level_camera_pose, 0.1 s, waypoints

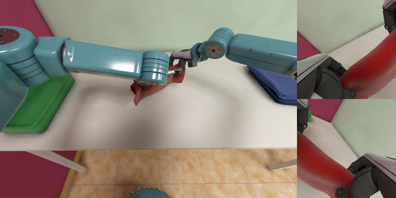R 117 344 453, -15 99 7, -53 -14 84, 20, tips 16 29 125, 21 64 126, 4 64 125. L -28 345 361, 0 99 17, 52 14 -84, 19, tips 14 -31 124, 21 -64 125, 4 -65 125. Base. Head 0 50. Camera 1292, 0 77 64, 100 0 0
R529586363485599507447486584020t500500500i500500500m500500500 L493586340500599517552514416019t500500500i500500500m500500500 B500500500 E500500

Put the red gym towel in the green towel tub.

R529585367485599507447486584015t499503499i500498499m500498498 L495585342499599517558514420005t502496499i500503499m500501500 E499500
